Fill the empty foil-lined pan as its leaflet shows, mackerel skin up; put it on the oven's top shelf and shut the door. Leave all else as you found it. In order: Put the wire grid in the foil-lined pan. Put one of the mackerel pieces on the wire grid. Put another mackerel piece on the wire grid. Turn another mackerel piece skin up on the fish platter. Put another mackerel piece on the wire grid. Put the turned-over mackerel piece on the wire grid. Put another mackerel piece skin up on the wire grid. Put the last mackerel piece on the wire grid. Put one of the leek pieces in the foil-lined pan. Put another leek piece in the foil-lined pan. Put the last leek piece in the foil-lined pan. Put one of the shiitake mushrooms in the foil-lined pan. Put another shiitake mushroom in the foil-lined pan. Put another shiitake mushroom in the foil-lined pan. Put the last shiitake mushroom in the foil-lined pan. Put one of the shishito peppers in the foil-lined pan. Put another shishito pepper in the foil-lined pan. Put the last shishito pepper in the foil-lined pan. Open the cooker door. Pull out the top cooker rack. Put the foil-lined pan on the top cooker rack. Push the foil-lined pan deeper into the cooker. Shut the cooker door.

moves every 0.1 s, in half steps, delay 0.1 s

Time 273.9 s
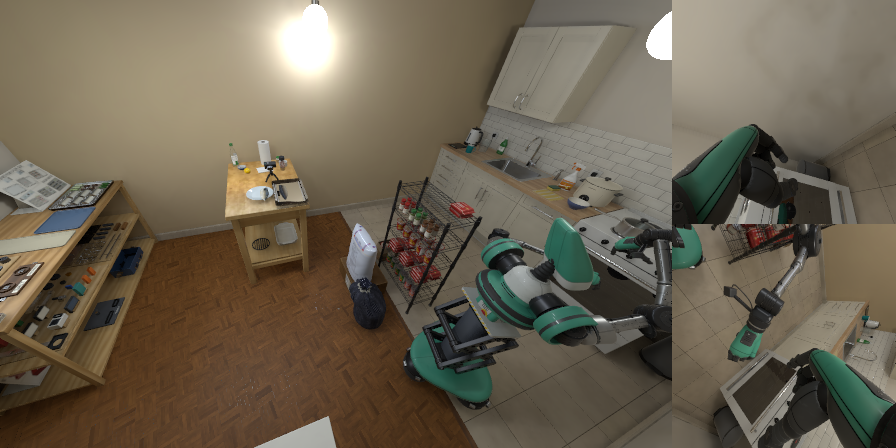C539 R868681439571569485475544586072t515488623i515605624m506543574r490540566l479540559e822686363 L880752447561579506447536577014t516474625i515433626m507456575r490460566l478461559e787737530

B536514504
B535513504
B533513504
B531512504
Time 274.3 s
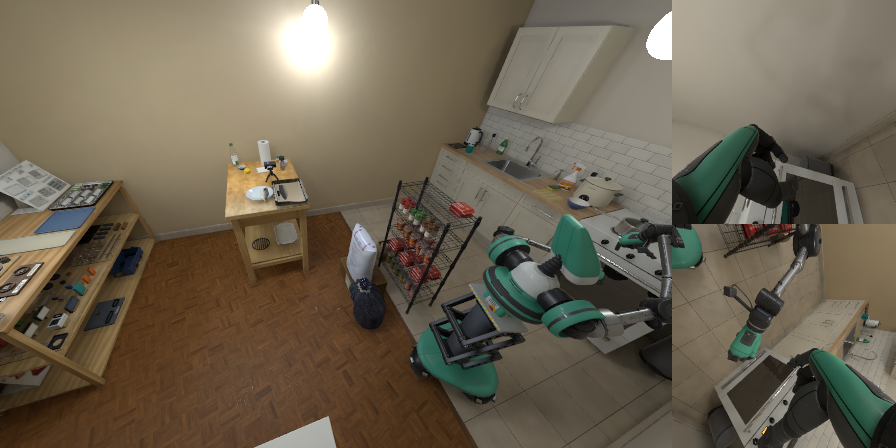C539 R882681448571569486474544586072t515488623i515605624m506543574r490540566l479540559e837686372 L893752456561579507446536576014t516474625i515433626m507456575r490460566l478461559e800737538

B530511504
B528510503
B526510503
B524510503
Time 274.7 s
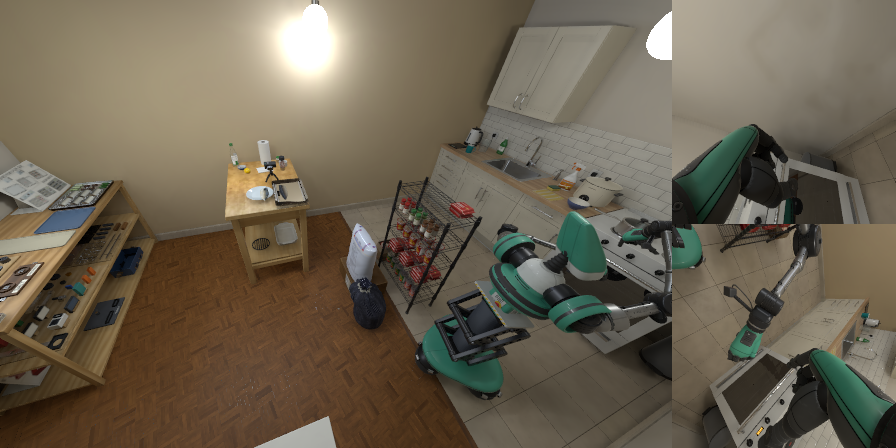C539 R892681454571569486474544586072t515488623i515605624m506543574r490540566l479540559e850686378 L903752463561579507445536576014t516474625i515433626m507456575r490460566l478461559e811737545

B523509503
B521508502
B518506502
B516506502
